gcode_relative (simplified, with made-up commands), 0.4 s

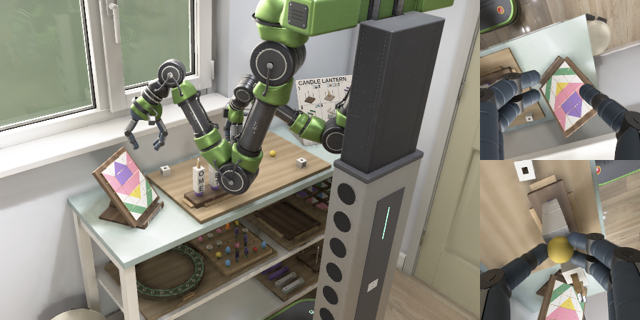R 467 66 210, -6 18 -98, -96 25 10, 18, tips 0 -19 145, 12 16 146, -12 16 146. L 386 450 359, 6 4 -100, 39 92 6, 43, tips 0 30 146, 12 -30 146, -12 -29 146. Base. Camera -824 1084 1075, 67 -55 -49, -62 -78 3

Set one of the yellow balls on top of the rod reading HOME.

T1 G91 G1 X1.0 Y0.2 Z2.5 A0.0 B0.0 C-1.1 S23.6
T1 M100 (thumb) 0.0 -16.2 4.7
T1 M100 (index) 0.0 13.7 3.6
T1 M100 (middle) 0.0 15.2 4.9
T2 G91 G1 X0.0 Y0.0 Z0.0 A0.0 B0.0 C0.0 S42.8
